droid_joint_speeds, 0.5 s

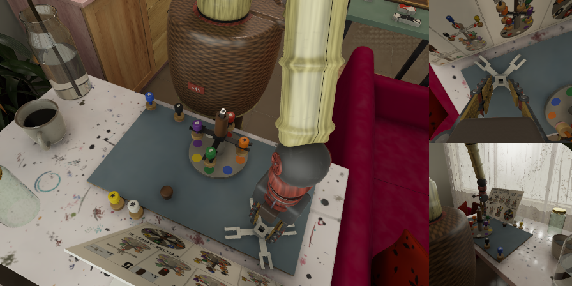R joints -37 35 33 81 0 30 50, 514 359 59, 0 0 -100, -23 -97 0, 41. Torso joints 266. Camera 783 330 680, -55 -23 -80, -45 89 5

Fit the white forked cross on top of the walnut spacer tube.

[0.00, 0.06, 0.01, -0.04, 0.00, -0.04, 0.00, 0.69, 0.000]
